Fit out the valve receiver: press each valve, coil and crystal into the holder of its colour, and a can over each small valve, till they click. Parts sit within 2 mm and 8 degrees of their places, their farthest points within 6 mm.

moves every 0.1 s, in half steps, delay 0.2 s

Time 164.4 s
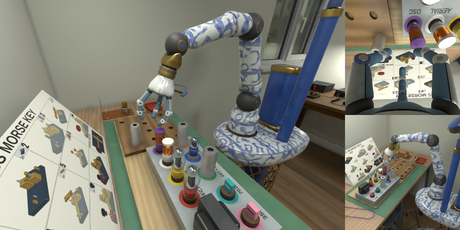C526 R478564379471594484492481402055t500465647i531518646m469518647e564493423

R437532542518500464500
R455534534511500476500
R473534519
R491520508501500498500
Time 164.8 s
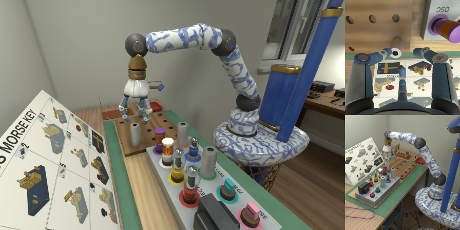C526 R463570389498600499490499401055t500465647i531518646m469518647e539510417

hold
hold
hold
hold
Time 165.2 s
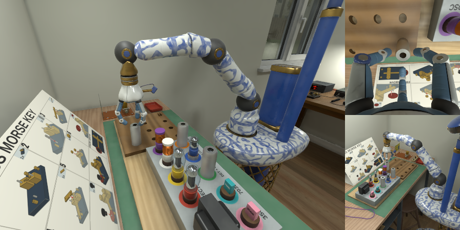C526 R461574390500600500490500401055t500465647i531518646m469518647e537512417

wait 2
R500512500
R500526500
R498530499
R500530500t500503500i498499500m503498500
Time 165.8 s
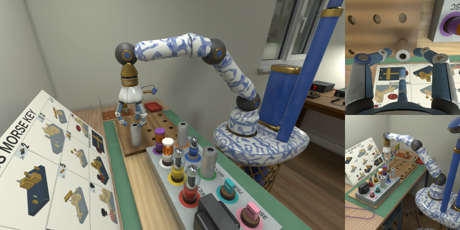C526 R461577390500600500490500401055t500465647i531518646m469518647e537512417

R500524500t500505500i496498500m504497500
R500518500t500505500m504497500
R500508500t500505500i496498500m504498500
Rt500505500i496498500m505498500
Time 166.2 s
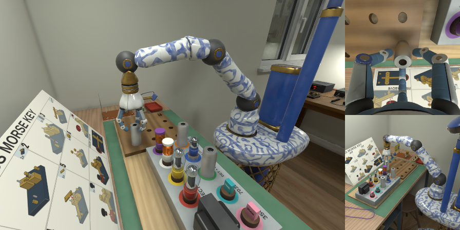C526 R461582390500600500490500401047t500469647i528516646m473515647e537512416

Rt500505500i496498500m505498500
R500500500t500501500i501500500m502499500
Rt500515494i481489491m519489491
Rt500529484i464479476m535479475
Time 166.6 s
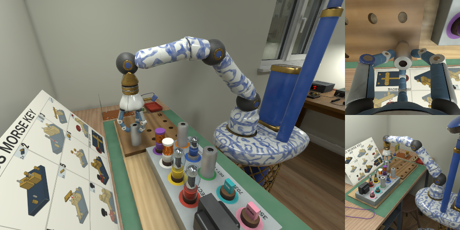C526 R461582390500600500490500401041t500473647i526515647m475515647e537512416

Rt500539475i454474461m544474460
hold
R502496501t500536476i456474462
R502478501
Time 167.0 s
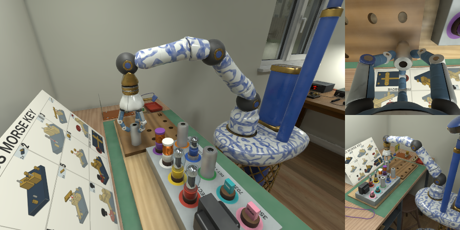C526 R461582390500600500490500401036t500476645i523514645m477513646e537512416

R503456499t500536477m544475461
R510434494
R521416487
R538414478
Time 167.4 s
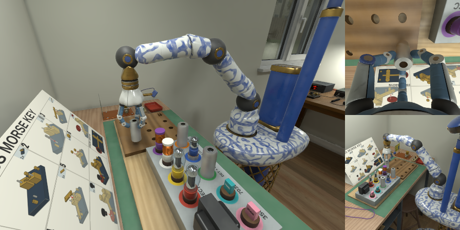C526 R462573390500600500490500401036t500476645i524514645m477513646e538511417

R552420472
R565426466
R576436460
R579448458
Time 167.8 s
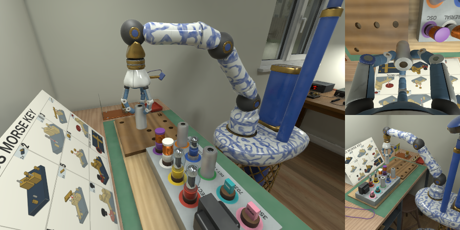C526 R473556384500600500490500401036t500476645i524514645m477513646e546504416

R583456455
R586464454
R588474454t500535478i456475462m545476461
R589484452
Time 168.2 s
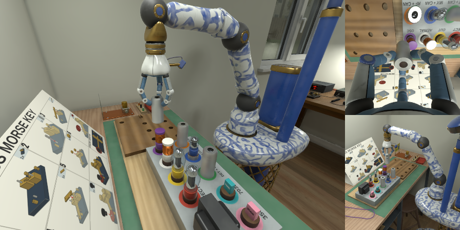C526 R492546374500600500490500401036t500476645i524514645m477513646e559497416

R589494452500500500500
R586508454
R576524460
R550534473
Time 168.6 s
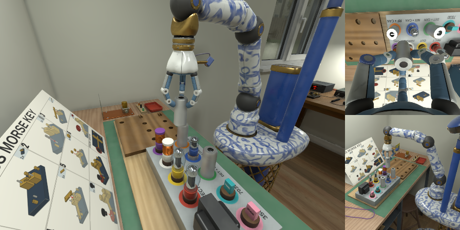C526 R511545364500600500490500401036t500476645i524514645m477514646e570492418

R523534488
R507520495
R503506499
hold
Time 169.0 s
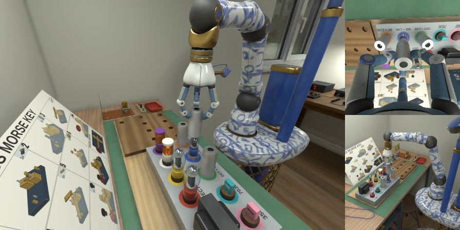C526 R518551360500600500490500401036t500476645i524514645m477514646e574491419

hold
hold
hold
hold
hold
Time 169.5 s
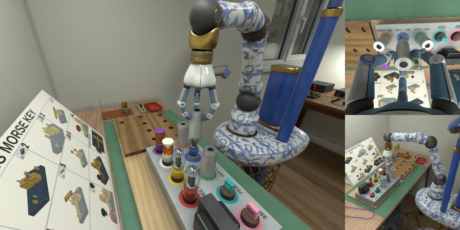C526 R518551360500600500490500401036t500476645i524514645m477514646e574491419

hold
R500506500
R502514501i455476462
R502528501
R502542501
R500554500
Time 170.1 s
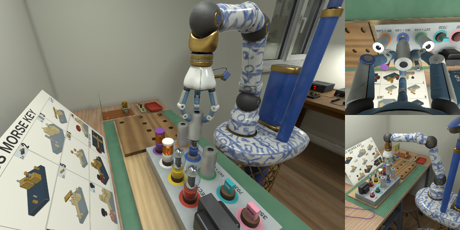C526 R519555360500600500490500401036t500476645i524514645m477514646e574491419

R500556500
R500552500
R500542500
R502532501
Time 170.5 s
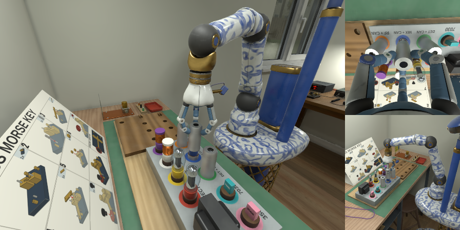C526 R519567360500600500489500401036t500476645i524514645m477514646e573491418

R502524501
R500512500
hold
hold
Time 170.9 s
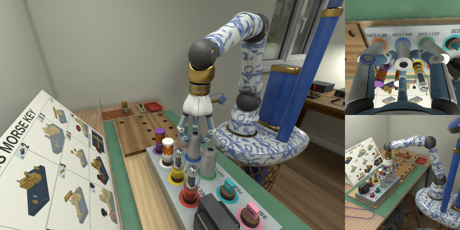C526 R519572360500600500489500401036t500476645i524514645m477514646e572491417

R501504503
R501510503
R499510502
R499506502
Re504500493
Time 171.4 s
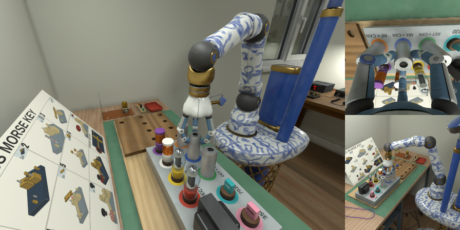C526 R519574360500600500489500401036t500476645i524514645m477514646e572491417

R500504500
hold
hold
R500502500t500527485i462480474m538481473
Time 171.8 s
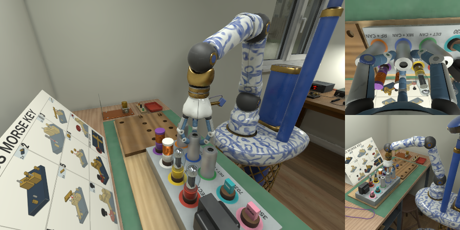C526 R519574361500600499489499401036t500476645i524514645m477514646e573491417

R500500500t500510496i485492494m515492494
Rt500499500i500500501m500500501
R500500500t500499500i501500500m499500500
R500492500t500499500i501501500m499501500
R501480498t500499499i501501499m499501499
R501470498
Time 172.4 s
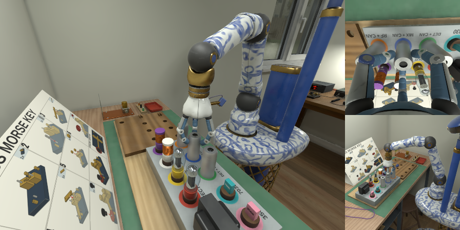C526 R519574360500600500489500401041t500474645i526516646m475515647e573491417

R499468497t500504499i493495497m508495497
R499472497t500520493i473484487m528484486
R501476498t500532483i459476471m541476470
R500486500t500536477i456475464m544475463
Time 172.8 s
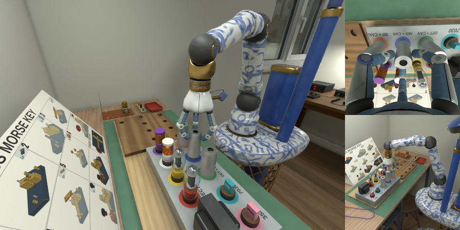C526 R519567360500600500489500401039t500474645i525515645m476514645e573491417

Ri457476465
hold
Rt500534478
hold
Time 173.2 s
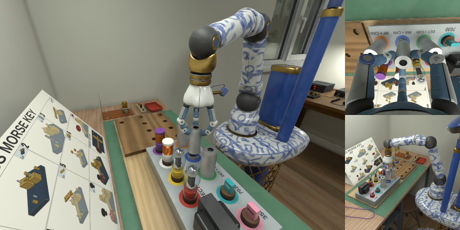C526 R519565360500600500489500401036t500476644i524514645m477513645e574491418

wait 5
R499504502
R497508505
R499516506
R501520503
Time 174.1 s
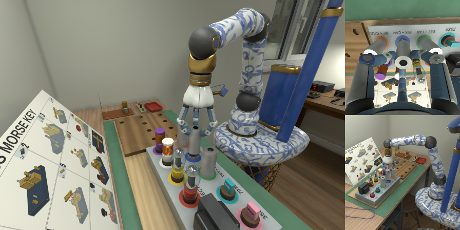C526 R519566360500600500489500401036t500476644i524514645m477513645e573491418

R500520500
R500518500
hold
R500502500
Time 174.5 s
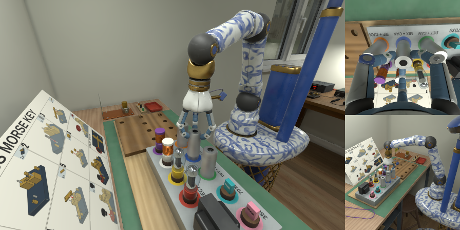C526 R519570361500600500489500401036t500476644i524514645m477513645e573491417

hold
hold
R500506500m544477463
R500512500
R500512500
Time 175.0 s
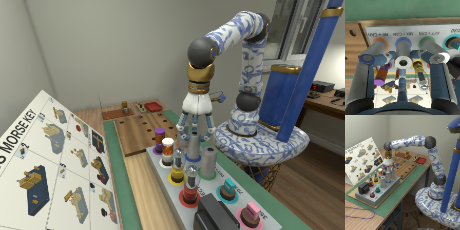C526 R518571361500600500489500401036t500476644i524514645m477513645e573491417

R500508500t500527486i465480477m536481476
Rt500509497i486492495m514492495
R500504500t500499500i500500501m500500501
R500502500t500499500i501500500m499500500
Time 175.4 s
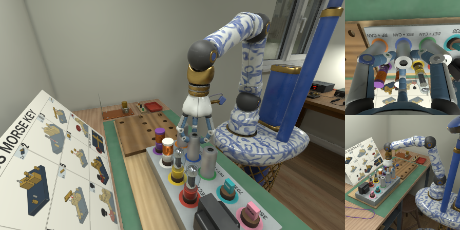C526 R519572361500600499489500401038t500475644i525514645m476514646e573491417

R500500500t500499500i501501500m499500500
Rt500498500i501501499m499500499
Rt500497500i502501500m498501500
Ri502501499m498502499
Rt500498500i501501500m498502500
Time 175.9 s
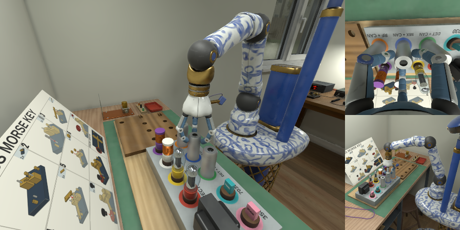C526 R519573361500600500489500401043t500472644i527516645m474515646e573491417

Rt500496501i501501501m497502501
Rt500495501i502501501
R500498500t500496502i502501501m498501501
R500492500t500497501
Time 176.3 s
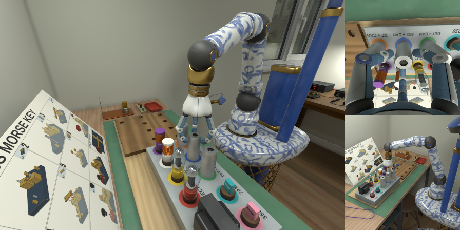C526 R519573361500600500489500401050t500468645i529517646m471517646e573491417

R500484500
R501476498m499500500
R501474498t500502500i498499500m502498500
R499476497t500504500i496498500m504497500
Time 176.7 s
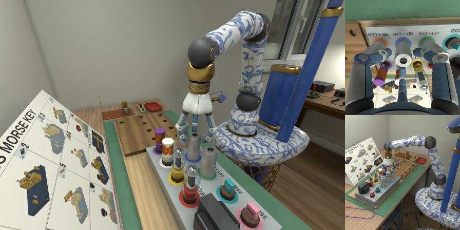C526 R519569360500600500489500401053t500465646i530518646m470517647e573491417

R500480500t500504500
R500488500t500504500i496498500m505498500
Rt500504500i497498500m505498500
Rt500504500i497498500m505498500
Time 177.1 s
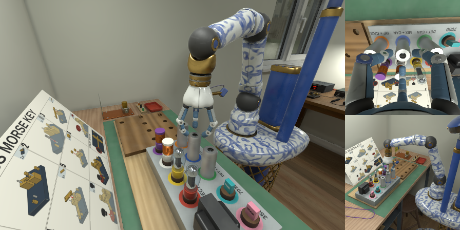C526 R519565360500600500489500401044t500470646i526516646m474515647e574491418

Rt500504500i497498500m504497500
Rt500504500i497498500m504497500
Rt500504500i497498500m504497500
Rt500504500i497498500m505497500
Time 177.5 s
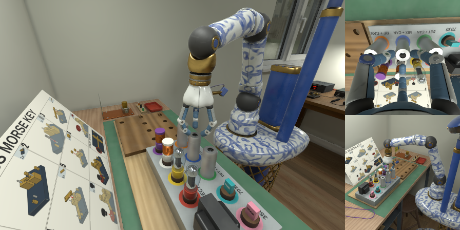C526 R519565360500600500489500401034t500475646i523513646m479512647e574491418

Rt500504500i496498500m505498500
Rt500504501m505497500
Rt500504501i496498501m505497500
Rt500505500i496498500m505497500
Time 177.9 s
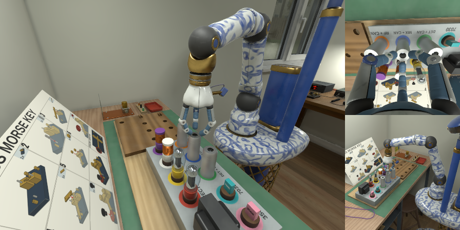C526 R519565360500600500489500401024t500480646i519511646m485509647e574491418

Rt500506500i496497500m505497500
Rt500506500i495497500m505497500
Rt500505500i496497500m505497500
Rt500506500i495497500m505497500
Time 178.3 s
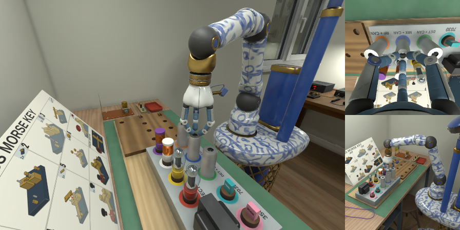C526 R519565360500600500489500401011t500486647i514508647m491505647e574491418

Rt500506500i495497500m505497500
Rt500506500i495497500
Ri495497500m502498499
Rt500504499i495497499
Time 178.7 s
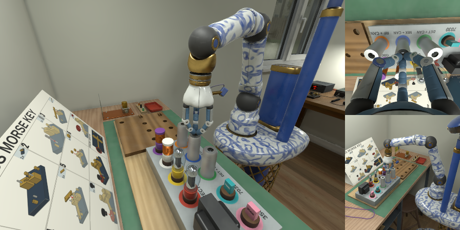C526 R519565360500600500489500401001t500492648i509505647m494504648e574491418

R500506500t500506497i495497497m506496496
R500512500
R502516501
R500518500t500506497i495497497m507495496
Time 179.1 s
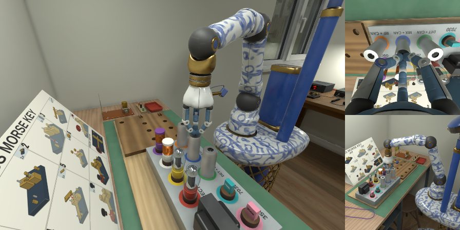C526 R519567360500600500489500401000t500494648i508504647m494504648e573491418

R498526499t500519489i478487484m523485482
R499534497t500531476i464478464m537476460
R499538497t500536468i459475450m542473445
R498542495
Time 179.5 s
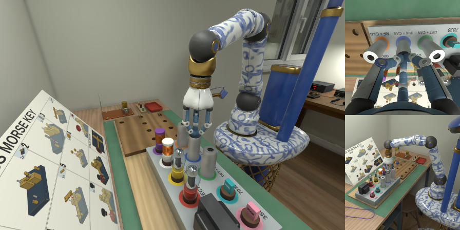C526 R519567361500600499489499401000t500497645i506505646m496506647e573491418

Rt500534470
hold
Ri460474452
hold
R499538490
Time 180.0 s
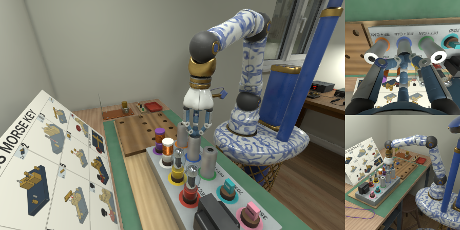C526 R519568361499600499489499401000t500498644i505506645m496506647e573491418

R499526490
R499510490
R499486493
R502462497t500534471i460476453m541473448
R507440508494500506500t500521483i470482470m530479467
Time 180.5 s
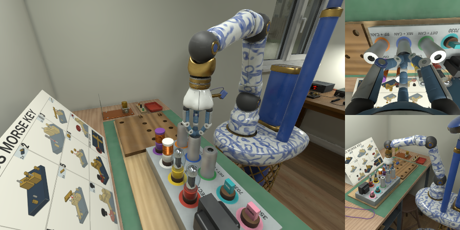C526 R519567360500600500489500401000t500498645i506505645m496506647e574491418

R511436513489500512500t500493497i497497493m502495491
R516444516484500516500t500472502i520510501m478509500
R518452517480500519500t500473502i522513502m476512501
R519458520481500517500i520512504
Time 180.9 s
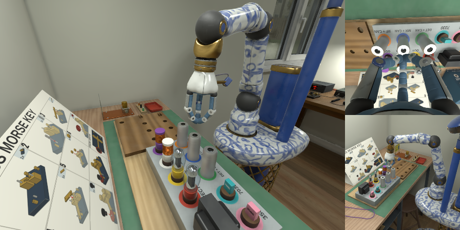C526 R521554362492599492490491401005t500488644i509505643m492505643e581488426

R519464520485500514500
R515472518491500508500
R513478514
R507488508
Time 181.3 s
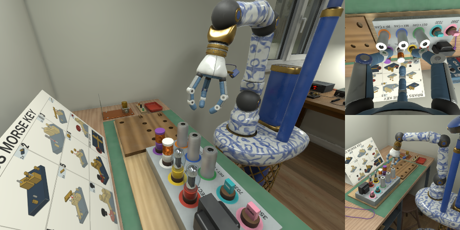C526 R525546366482596481491479403048t500468646i528516647m472516647e591485437

hold
R500500500
hold
hold
